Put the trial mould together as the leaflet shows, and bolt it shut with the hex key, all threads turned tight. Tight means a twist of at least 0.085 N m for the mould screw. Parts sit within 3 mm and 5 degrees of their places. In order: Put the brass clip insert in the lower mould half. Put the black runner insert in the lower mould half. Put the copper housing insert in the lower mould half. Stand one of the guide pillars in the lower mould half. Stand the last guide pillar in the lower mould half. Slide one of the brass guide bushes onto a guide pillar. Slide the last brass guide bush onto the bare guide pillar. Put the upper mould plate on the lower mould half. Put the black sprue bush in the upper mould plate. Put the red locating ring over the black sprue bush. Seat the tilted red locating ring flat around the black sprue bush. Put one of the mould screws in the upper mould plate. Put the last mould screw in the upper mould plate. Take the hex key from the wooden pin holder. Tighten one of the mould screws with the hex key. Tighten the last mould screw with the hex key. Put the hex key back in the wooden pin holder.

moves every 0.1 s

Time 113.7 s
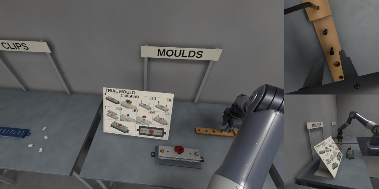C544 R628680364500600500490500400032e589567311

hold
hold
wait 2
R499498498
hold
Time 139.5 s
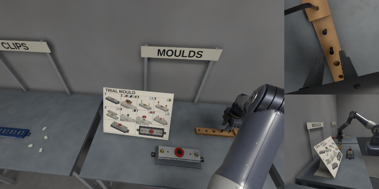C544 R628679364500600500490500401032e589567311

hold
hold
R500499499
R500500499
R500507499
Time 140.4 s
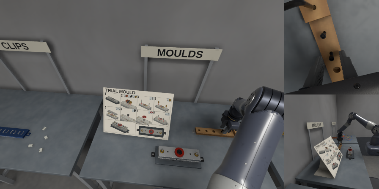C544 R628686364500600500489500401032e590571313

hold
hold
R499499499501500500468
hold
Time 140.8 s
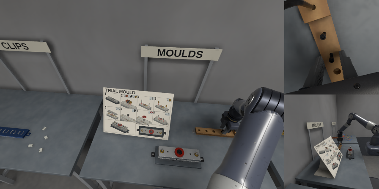C544 R628687364500600501489501401032e590571313

hold
hold
hold
hold
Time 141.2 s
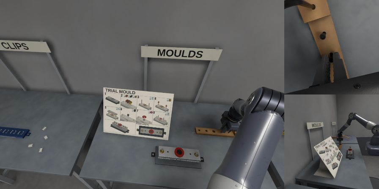C544 R628687364500600501489501401009e590571313

R500497499
R500488499
R499478499
R491468496
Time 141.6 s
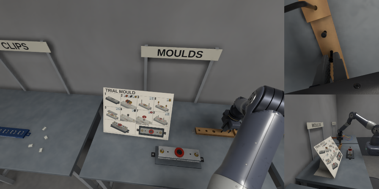C544 R628682364500600501489501401009e589568312

R481463492
R468464487
R458471483
R453479481
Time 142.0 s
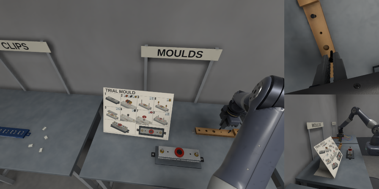C544 R615668359500600501490501401009e580554305

R451484480
R450489480
R448491479
R448494479
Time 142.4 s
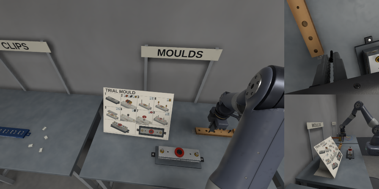C544 R593663350500600501489501401009e567543298

R449495479
R449497479
R449499480
R449501480
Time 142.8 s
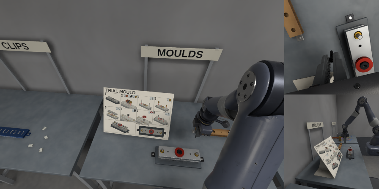C544 R571662342500600501489501401009e556536291

R449503479
R449505479
R451507480
R453510481
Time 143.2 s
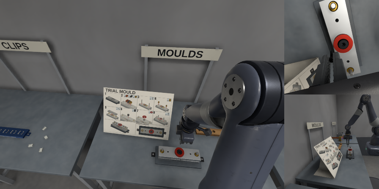C544 R549664333500600501489501401009e546534288

R459512484
R472512489
R485511494
R494508498
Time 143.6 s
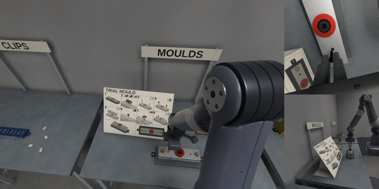C544 R536669328500600501490501401009e540535290

R498504499
R500502499
hold
hold
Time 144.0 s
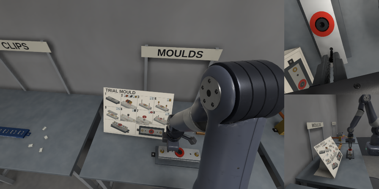C544 R535670328500600501489501401009e539535291

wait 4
R501503500499500500500
R502506500
R501507500
R501506499
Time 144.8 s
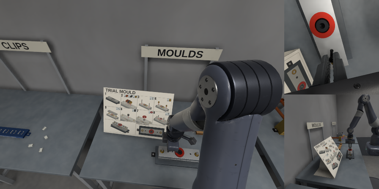C544 R536672328500600500489500401009e539537294

R500507499
R500509499
R500512499
R501512500
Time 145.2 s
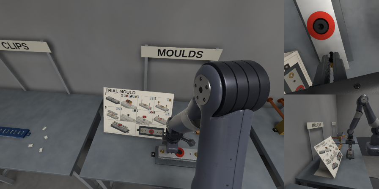C544 R535677328500600500489500401009e539539298

R501511500
R501509500
R500505499
hold
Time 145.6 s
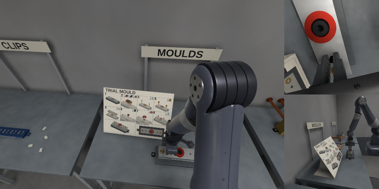C544 R536680328500600500489500401009e538542301

hold
R500500499500500500515
hold
hold
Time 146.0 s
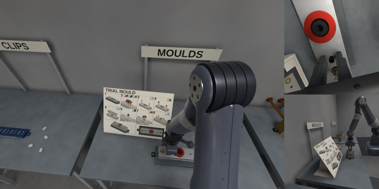C544 R536681328500600500490500401023e538542302

hold
R501493499500500500508
R502483500
R512475503
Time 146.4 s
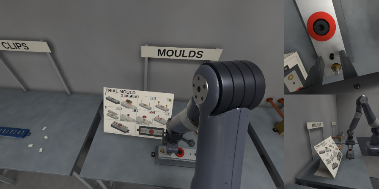C544 R536676329500600500490500401032e539540298

R528473509
R541477513
R547484515
R550490516
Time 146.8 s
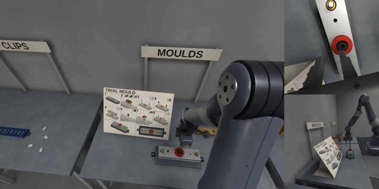C544 R554667335500600500490500401032e547536292

R551494517
R551496517
R551498516
R551500516
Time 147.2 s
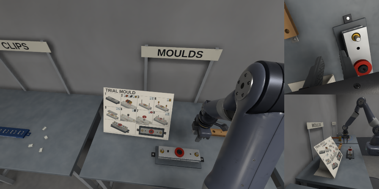C544 R576666342500600500490500401032e558538294

R551502517
R551503517
R550503516501500500500
R550504516
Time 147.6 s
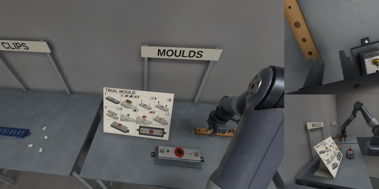C544 R598667349499600500490500401032e570544299

R551505516
R550507516
R549508516
R549510516
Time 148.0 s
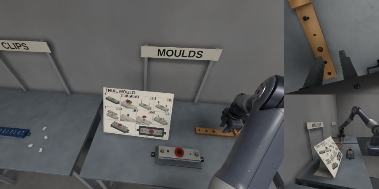C544 R620670356499600500490500401032e582554304

R549512516
R544514514
R534516511
R522514507
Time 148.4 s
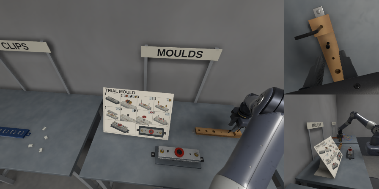C544 R637677362499600500490500401032e592568309

R511511504
R504506501
hold
hold
hold
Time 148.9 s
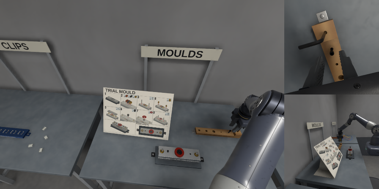C544 R639679363500600500490500401032e595572310

hold
hold
R498499499
hold
hold
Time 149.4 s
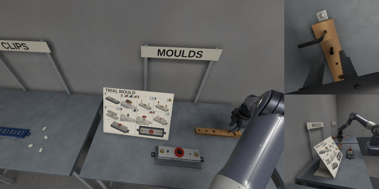C544 R639679363500600500490500401032e594571310

hold
R499507499
R499515498
R499517498
R500513499
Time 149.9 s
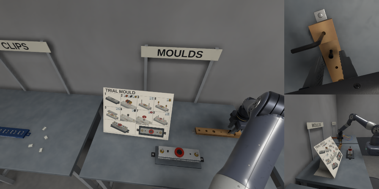C544 R639685362500600500490500401032e595574311

R500507499
hold
hold
R500499500500500499468
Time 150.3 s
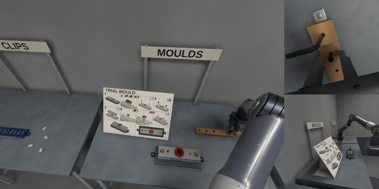C544 R639687362500600500490500401032e596575312

hold
R499499499
hold
hold
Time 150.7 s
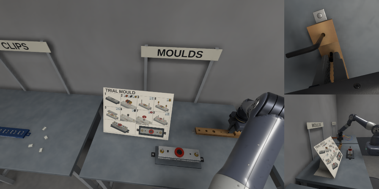C544 R639687362500600500490500401009e596575312

hold
R500497499
R500488499
R498478499
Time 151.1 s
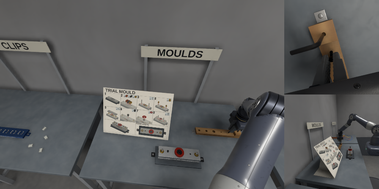C544 R639683362500600500490500401009e595574311

R491468495
R483462491
R472463485
R462470480500500501500
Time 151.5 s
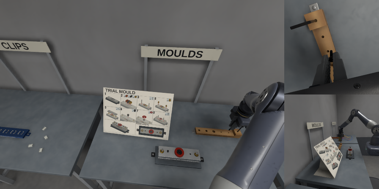C544 R630669358501600501490501401009e589561306

R456476477
R454481476
R453485475
R452489475
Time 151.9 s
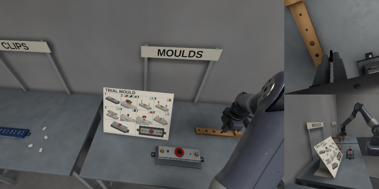C544 R610661348500600501490501401009e576546297

R452492475
R451494474
R452497474
R452500475
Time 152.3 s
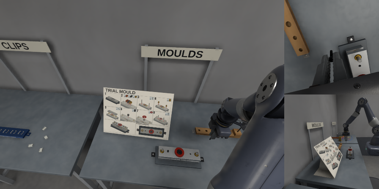C544 R589659337500600501490501401009e565537289

R451504475
R453508475
R458514477
R466518482
